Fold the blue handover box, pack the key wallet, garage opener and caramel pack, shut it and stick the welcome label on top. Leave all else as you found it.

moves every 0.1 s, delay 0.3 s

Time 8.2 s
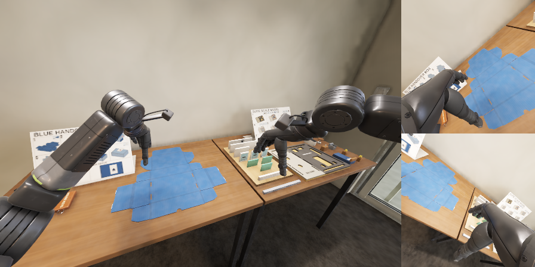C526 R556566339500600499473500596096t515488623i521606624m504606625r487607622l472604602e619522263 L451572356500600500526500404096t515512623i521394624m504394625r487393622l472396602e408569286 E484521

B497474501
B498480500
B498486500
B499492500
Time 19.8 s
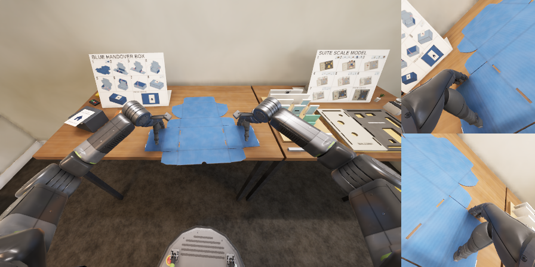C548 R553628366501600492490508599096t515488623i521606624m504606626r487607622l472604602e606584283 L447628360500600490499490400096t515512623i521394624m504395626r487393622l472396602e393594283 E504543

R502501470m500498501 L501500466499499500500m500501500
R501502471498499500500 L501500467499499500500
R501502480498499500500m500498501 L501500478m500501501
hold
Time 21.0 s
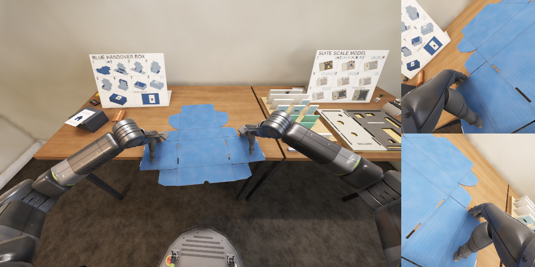C548 R551625347501600491487510599096t515488623i521606624m504604626r487607622l472604602e613583275 L447623340500600490501490400096t515512623i521394624m504394625r487393622l472396602e385593274 E504543

R439500471502499500500 L480497524516525492500
R440500472e463512522 L480499525517526491500
R440500471e458511523 L480500526517526491500
R444500473501500500500e457511521 L481500525516524491500e490487489
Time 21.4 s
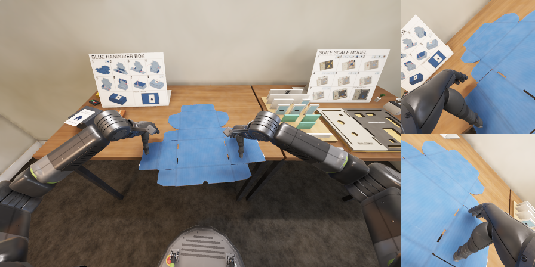C548 R534622339501600492487508599096t515488623i521606624m504605625r487607622l472604602e604587283 L443618347506600503478505403096t515512623i521394624m504394625r487393622l472396602e377587267 E504543

R448501474502499501500e457512518 L482500523515522492500e496494497
R455500478 L482499523515521493500e504508503
R472499485 L482498524515521493500e518528509
L483499524515522493500e529538517
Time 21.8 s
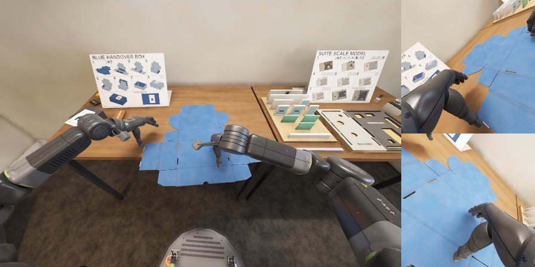C548 R510623328501600494487506599096t515488623i521606624m504606625r487607622l472604602e587592291 L436618358522596520448528419096t515512623i521394624m504394625r487393622l472396602e374583262 E504543

R500499499 L490500515511516495500
R502500499500500500500 L497500506506508498500
R501499499
L500498499
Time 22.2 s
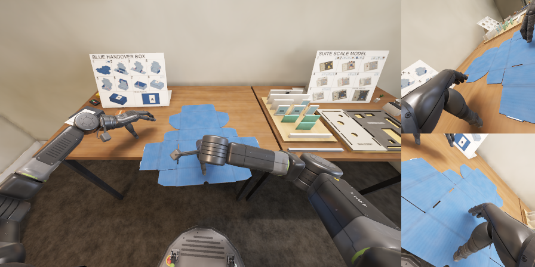C548 R501623324500600495486505599096t515488623i521606624m504606625r487607622l472604602e581593293 L429618368539587529432549446096t515512623i521394624m504394625r487393622l472396602e382594267 E504543

hold
hold
hold
R502499500
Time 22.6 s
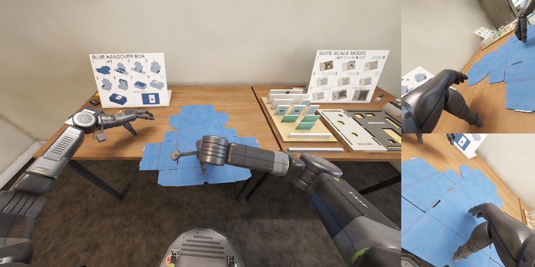C548 R500623324500600495486505599096t515488623i521606624m504606625r487607622l472604602e581593293 L429618369540587530431550448096t515512623i521394624m504394625r487393622l472396602e382594268 E504543

R502499500
hold
hold
Lt502499501i500499500m500499500
Lt527482503i501490496m500494499r500498500
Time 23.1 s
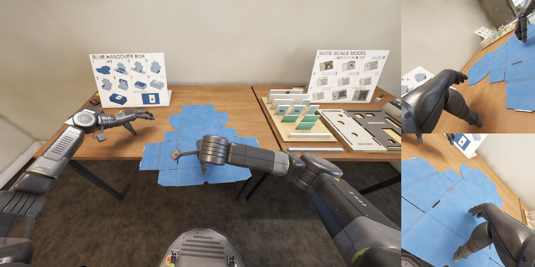C548 R501623324500600495486505599096t515488623i521606624m504606625r487607622l472604602e581593293 L429618369540587530431550448096t515512623i521394624m504394625r487393622l472396602e382594268 E504543

Lt554452493i503480490m500480496r499489496l498497498
Lt557424473i505467477m501464486r497475488l495493495
Lt526411455i505471476m501467484r496471483l491486489
Lt492428458i503482483m501475482l490484485
Lt479458474r498490491l493488488
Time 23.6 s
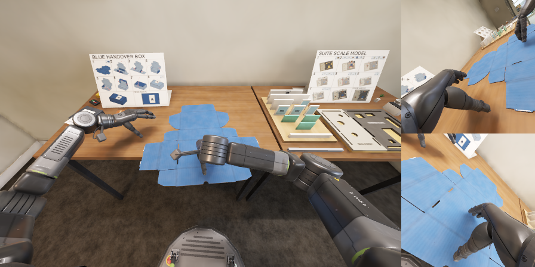C548 R501623324500600495486505599096t515488623i521606624m504606625r487607622l472604602e581593293 L429618369540587530431550448081t567470617i524375614m504373621r486381618l470394601e382594268 E504543

Lt490486490i500499499m500493494r499496496l497495494
Lt493499503i501506507m500515512r500504503l499500500
Lt492508512i502517516m500566523r502538519l501515510
Lt483515517i503522518m501605492r505588505l508556512
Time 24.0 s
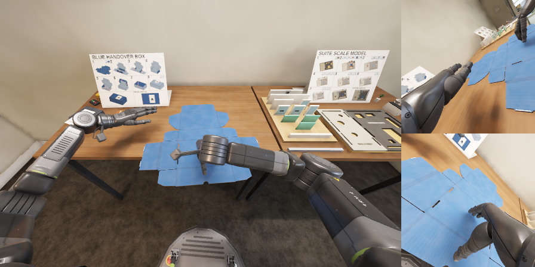C548 R501623324500600495486505599096t515488623i521606624m504606625r487607622l472604602e581593293 L429618369540587530431550448033t562400576i527357598m504348603r483360602l461381590e382594268 E504543

Lt477517513i501524516m501591449r507595461l515579483
Lt479514507i501515508m502547443r505562442l514562455
Lt488509504i500510505r502518454l510527456
Lt496503499i500505502r500501484l504503478
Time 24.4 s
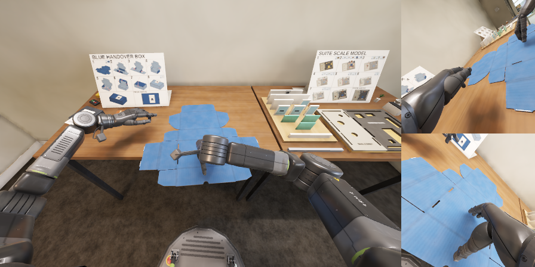C548 R501623324500600495486505599096t515488623i521606624m504606625r487607622l472604602e581593293 L429618369539587530431550448000t545413593i529379616m505452601r488446608l468437602e382594268 E504543

Lt500502500m500499494r500500494l501500494
R501502499502500500500 L504504503502501499500t500501500r500499495l500499496
R501510498505500501500 L512519515506502496500
R501516498507500501500 L518532522508503494500r500499498l500499498
